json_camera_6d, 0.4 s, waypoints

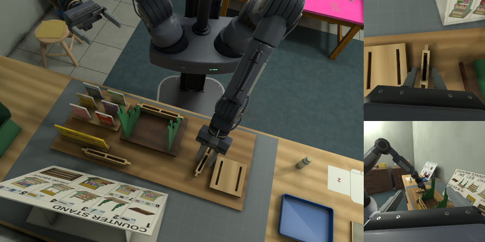R -247 -283 783, 76 62 -22, -64 61 -47, 110. L 81 139 886, -29 80 53, -87 -45 20, 36. Base. Camera 874, 5 -48 -88
{"right": {"position": [-0.247, -0.283, 0.783], "rotation": [0.160, -0.496, -0.854, -0.636, 0.610, -0.473], "gripper": 0.110}, "left": {"position": [0.081, 0.139, 0.886], "rotation": [-0.395, 0.403, -0.826, -0.872, -0.447, 0.199], "gripper": 0.036}, "base": [0.000, 0.000, 0.000]}

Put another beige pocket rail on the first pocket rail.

{"right": {"position": [-0.247, -0.283, 0.783], "rotation": [0.161, -0.497, -0.853, -0.635, 0.609, -0.475], "gripper": 0.110}, "left": {"position": [0.080, 0.142, 0.888], "rotation": [-0.395, 0.402, -0.826, -0.872, -0.447, 0.199], "gripper": 0.000}, "base": [0.000, 0.000, 0.000]}
